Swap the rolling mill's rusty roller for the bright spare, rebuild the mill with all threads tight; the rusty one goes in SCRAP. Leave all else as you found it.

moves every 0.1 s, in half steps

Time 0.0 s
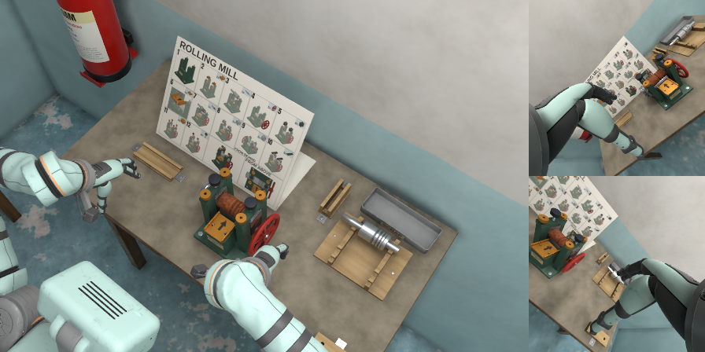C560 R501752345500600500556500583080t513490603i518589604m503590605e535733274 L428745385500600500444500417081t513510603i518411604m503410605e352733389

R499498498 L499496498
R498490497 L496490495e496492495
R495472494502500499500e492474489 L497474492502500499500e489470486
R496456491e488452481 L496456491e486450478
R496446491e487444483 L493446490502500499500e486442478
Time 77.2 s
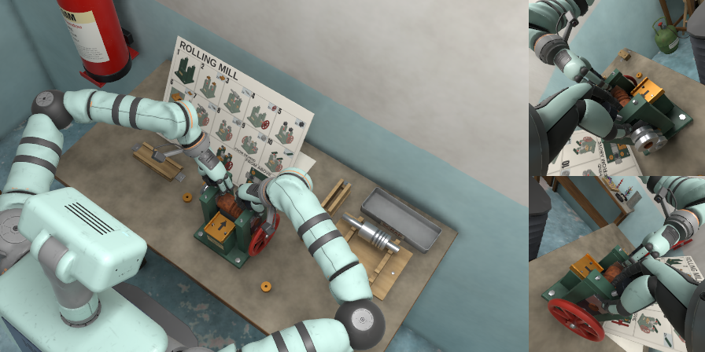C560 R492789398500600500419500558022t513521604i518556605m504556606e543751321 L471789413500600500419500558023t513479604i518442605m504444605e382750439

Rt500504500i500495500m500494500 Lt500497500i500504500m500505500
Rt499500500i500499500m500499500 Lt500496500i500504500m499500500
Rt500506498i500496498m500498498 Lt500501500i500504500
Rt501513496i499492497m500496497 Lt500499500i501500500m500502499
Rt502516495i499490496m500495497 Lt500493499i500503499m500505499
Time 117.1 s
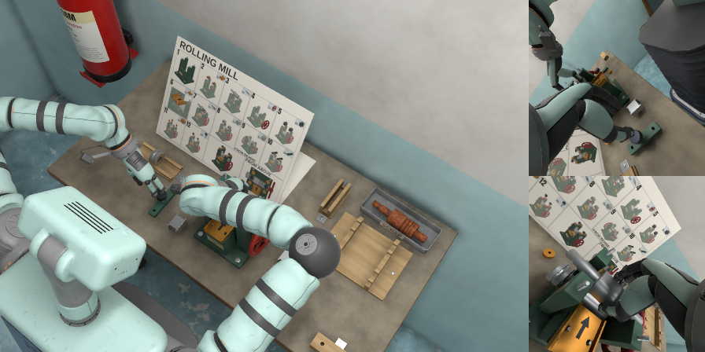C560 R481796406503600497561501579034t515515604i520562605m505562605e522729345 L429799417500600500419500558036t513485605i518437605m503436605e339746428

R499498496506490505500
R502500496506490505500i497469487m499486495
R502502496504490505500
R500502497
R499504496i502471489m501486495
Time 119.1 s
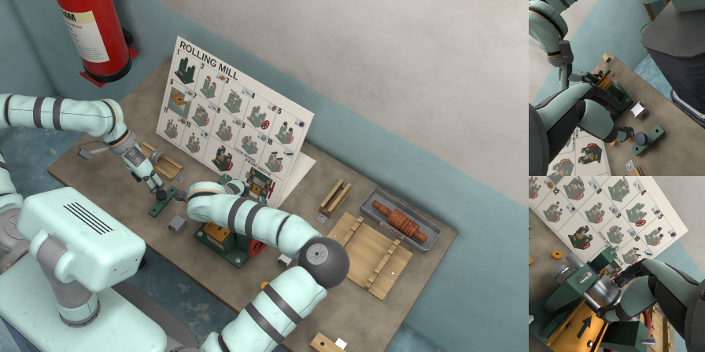C560 R481796406499600500555501584051t513507604i514571605m504571606e527734343 L429793416500600500419500558036t513485605i518437605m503436605e339744428

R502424496502500499500t499501501i502499500m500499500 L509492491
R504412495502496499500t500502500i503498500 L510496490
R510418490500488500500t500502500 L512502489
R518436484499476498500 L513508488
R526464478499464498500 L517510485
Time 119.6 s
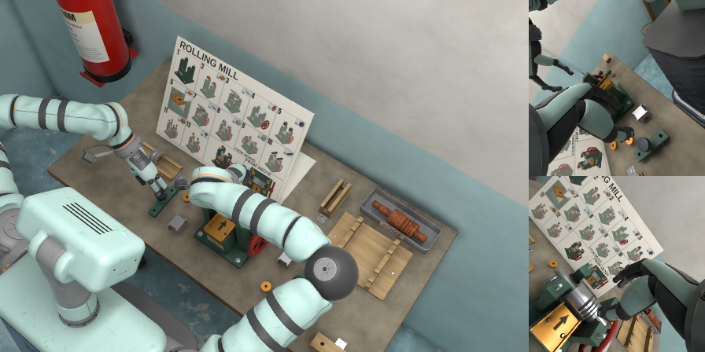C560 R484777404500600500543500590048t513509605i518569605m504569606e529724334 L432794414500600500419500558036t513485605i518437605m503436605e342745429

R534488475500456500500 L518512484
R539506472501450502500 L518516484
R542516469500446500500 L521518482
R542518469500444500500 L523518481
R539520469500444500500 L523520481
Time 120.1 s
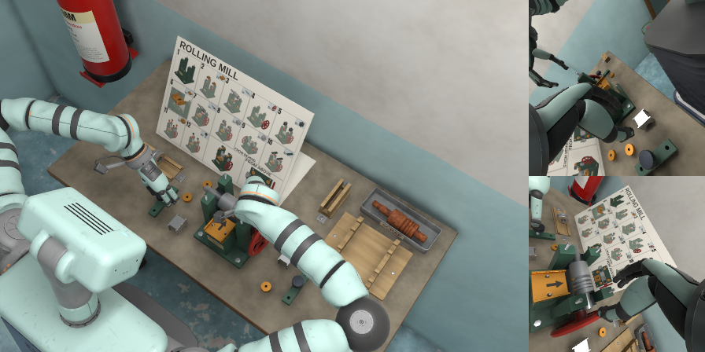C560 R495780396500600501495499600048t513509605i518569605m504569606e542737316 L438800410500600500419500558036t513485605i518437605m503436605e348749433

R539520469500444500500 L523524481
R539518472500444500500 L520526483
R539518472500444500500 L517526485
R539522472500446500500 L513526488
R540530471500446500500 L510526490
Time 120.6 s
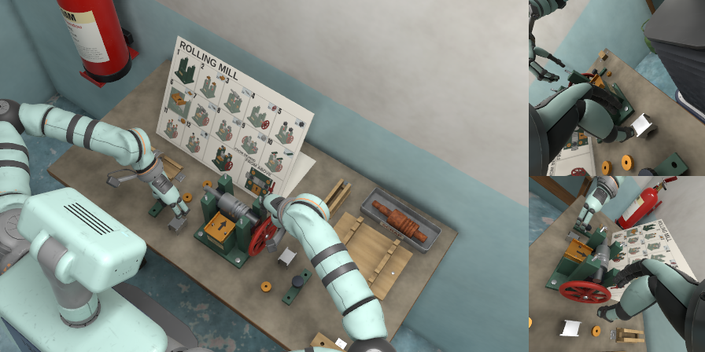C560 R506787389499600500445499584048t513509605i518569605m504569606e547747303 L443808406500600500419500558036t513485605i518437605m503436605e354754435

R538542470499446498500 L507524493
R531564475499452498500 L502522496
R526582481500462500500 L499518496
R516588488502476499500 L499514496
R507580493500488497500 L500510497
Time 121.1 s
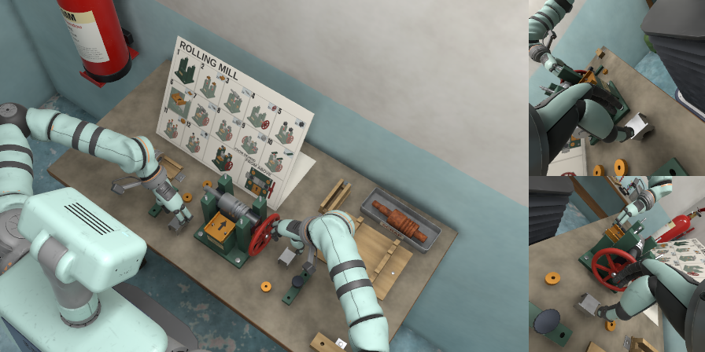C560 R514808384499600500420499560048t513509605i518569605m504569606e547760300 L444814405500600500419500558036t513485605i518437605m503436605e356759436

R501560494 L499508498
R498536497 L497506500
R497514500
R497500500500500500500
R499496498
hold
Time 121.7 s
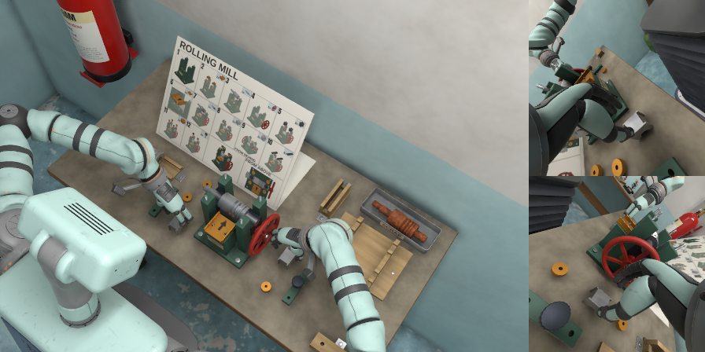C560 R514815383499600500419500559048t513509605i518569605m504569606e547765300 L444815406500600500419500558036t513485605i518437605m503436605e356760436

hold
hold
R497496500
hold
L497498500
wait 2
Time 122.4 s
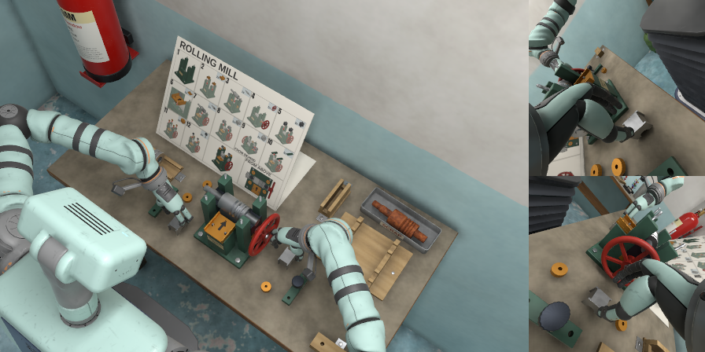C560 R514815383500600500419500559048t513509605i518569605m504569606e547765300 L444815406500600500419500558036t513485605i518437605m503436605e356760436

R499516498 L498514497500498500500
R499532498 L498532497
R499536498 L499536498
R499534498 L497532500e504516499
R499518498 L497518500
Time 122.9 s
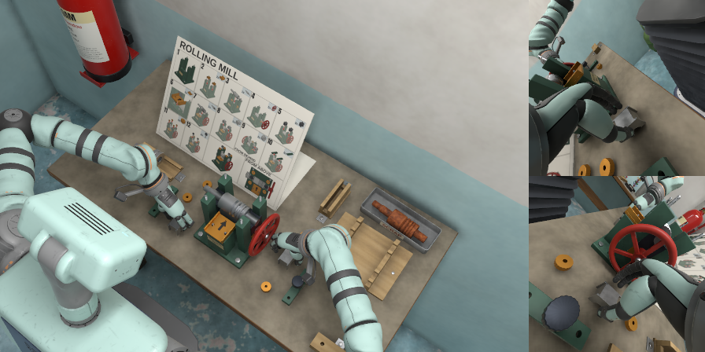C560 R514823384499600500419500559048t513509605i518569605m504569606e546770301 L444823406500600500418500558036t513485605i518437605m503436605e356764436

R499504496 L498504497
R498498497
hold
Rt500502500i500497500m500497500 Lt500496500i500503500m500503500
Rt500505500i500495500m500494500 Lt500494500i500505500m500505500
